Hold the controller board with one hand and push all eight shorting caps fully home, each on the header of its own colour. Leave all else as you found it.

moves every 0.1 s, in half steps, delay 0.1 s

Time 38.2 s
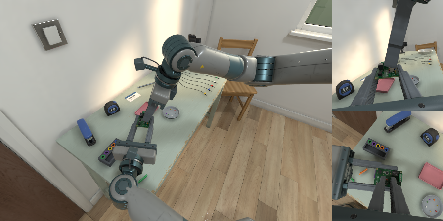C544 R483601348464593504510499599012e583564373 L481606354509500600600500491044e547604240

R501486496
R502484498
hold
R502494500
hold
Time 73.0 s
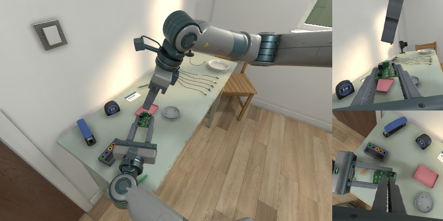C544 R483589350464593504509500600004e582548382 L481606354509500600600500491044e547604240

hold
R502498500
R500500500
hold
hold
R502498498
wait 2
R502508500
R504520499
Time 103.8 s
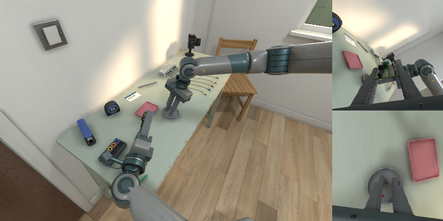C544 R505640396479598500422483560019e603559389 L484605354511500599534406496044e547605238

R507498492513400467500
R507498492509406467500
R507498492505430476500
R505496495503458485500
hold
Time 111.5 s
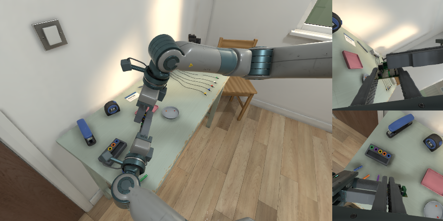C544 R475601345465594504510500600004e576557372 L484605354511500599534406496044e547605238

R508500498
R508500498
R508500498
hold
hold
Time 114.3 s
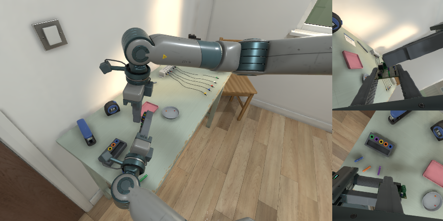C544 R475602345489599501510500600000e564549365 L484605354511500599534406496044e547605238

R514502499
R514504497
hold
hold
hold
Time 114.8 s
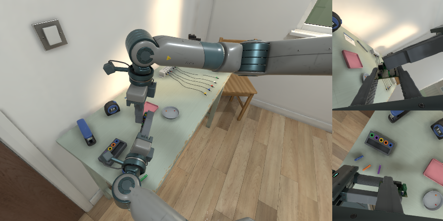C544 R476603345488599501510500600000e566550366 L485605354511500599534406496044e548605238

R486492501
R470484511500498498500
R466476544498480502500
R479478582495462505512
R506488617492446510500
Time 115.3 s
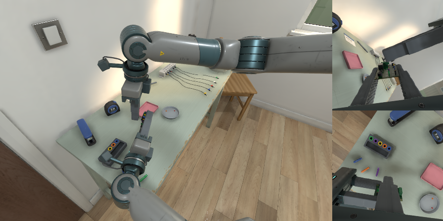C544 R472600351488599499501501600012e564545366 L484605353511500599534406496044e547605238

R533504634490438512509e555498566
R553524636491436514500
R568544627491440514500
R579562614493444514500
R587574600495450513500
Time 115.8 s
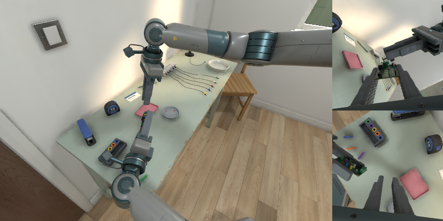C544 R482606378482597486459505591021e579547380 L484605354511500599534406496044e547605238

R595582590497454513500
R597588584497458515500
R598590577497462513500
R595592572497464513500
R582584558498470511500
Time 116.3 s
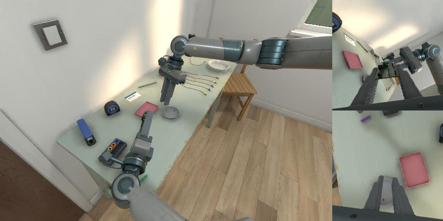C544 R502625395479595478433502574021e599556389 L484605354511500599534406496044e547605238

R565576546498476509500
R542564526
R521552512
R509534502
R502520500
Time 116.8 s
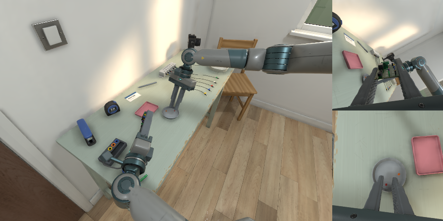C544 R511638401477594474425501566021e605560389 L484605354511500599534406496044e547605238

hold
hold
hold
hold
R503498495502504502492
R503500495500506502500
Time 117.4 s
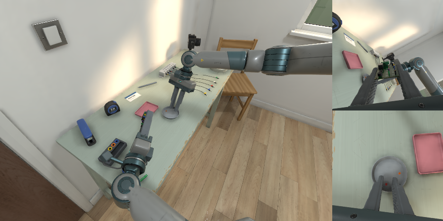C544 R511639401477594474426500567021e605561388 L484605354511500599534406496044e547605238

R503504495500506500500
R502508498500504500500
R501510496
R502512498
R502508498
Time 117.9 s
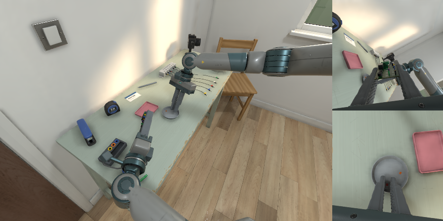C544 R511642401476594475428500569013e606562388 L484605354511500599534406496044e547605238

R502504498
hold
R502500498500500500487
hold
hold
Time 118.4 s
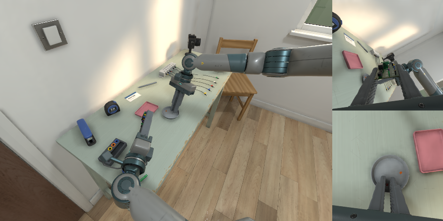C544 R511643401477594475428500569004e605562388 L484605354511500599534406496044e547605238

hold
R499496496500498500500
R496486491502490500500
R488478484502480500500
R481480476500464500500
R475488470500454500500
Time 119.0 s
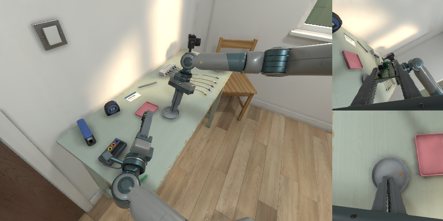C544 R510641400479594473421500562004e602561387 L484605354511500599534406496044e547605238

R481504476500464500500
R486512484
R499514494
R502506498500498500511
hold
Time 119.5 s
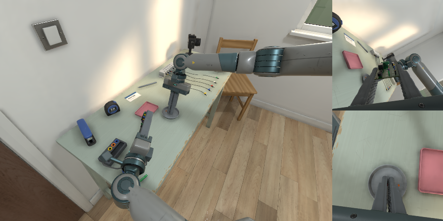C544 R507643397484594470412500548016e595560384 L484605354511500599534406496044e547605238

hold
hold
hold
R502488498502510498500
R502482500500524492500
R502480502498552482500
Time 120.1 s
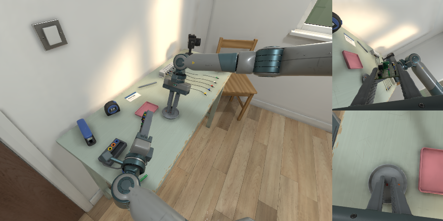C544 R507642397484594470414501550015e595560384 L484605354511500599534406496044e547605238

R504486501497580474500
R504490501495600468500e495504495
R505494503495610466504
R503496503495614466500
R505496503497614468500
